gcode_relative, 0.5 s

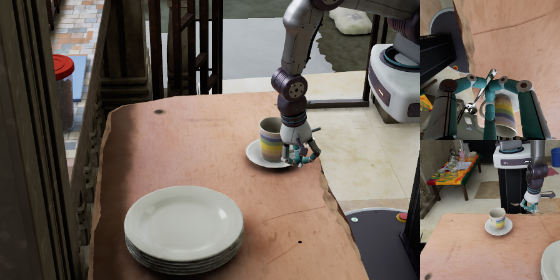R 330 103 98, -18 -7 -98, 87 -47 -13, 4, tips 0 -13 111, 5 3 110, -6 4 109. Camera 631 1501 1056, -5 -84 -54, -100 6 0

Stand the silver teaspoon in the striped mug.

G91 G1 X-1.0 Y-25.4 Z41.2 A11.3 B10.1 C33.5 S0.0
